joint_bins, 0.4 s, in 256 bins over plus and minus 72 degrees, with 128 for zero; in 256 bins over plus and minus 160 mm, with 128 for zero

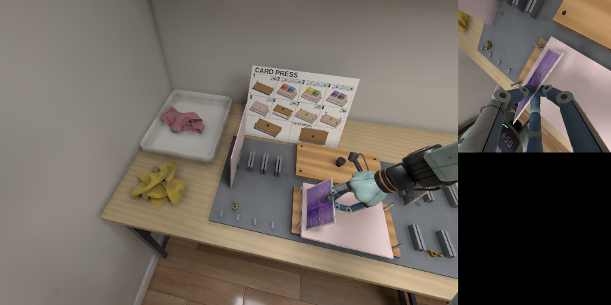R joints 18 25 119 41 47 39, 393 -13 141, 0 47 -88, 1 -88 -47, 2, tips 0 -10 147, 6 5 147, -7 5 147. Torso joints 293. Base. Camera 44 227 738, 60 14 -79, 23 -97 0

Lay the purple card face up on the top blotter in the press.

128 128 128 128 128 128 63 128 114 127 141 135 128 117 134 128 128 128 128 128
